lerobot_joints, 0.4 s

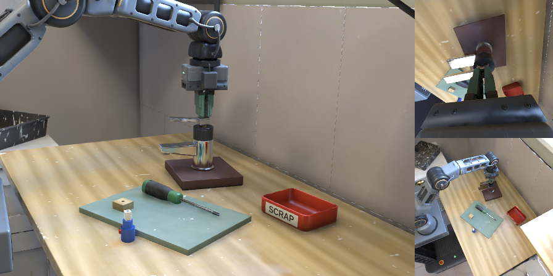R joints -9 40 64 0 76 -73, 618 91 1012, 0 1 -100, 99 -13 0, 7. Torso joints 468. Camera 154 -977 1244, 39 89 -25, 92 -40 2
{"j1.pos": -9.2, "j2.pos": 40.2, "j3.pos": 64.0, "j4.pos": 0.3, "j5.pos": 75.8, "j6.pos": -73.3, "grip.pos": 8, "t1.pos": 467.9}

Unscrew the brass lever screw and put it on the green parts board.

{"j1.pos": -9.1, "j2.pos": 40.1, "j3.pos": 64.2, "j4.pos": 0.3, "j5.pos": 75.6, "j6.pos": -124.6, "grip.pos": 0, "t1.pos": 467.8}
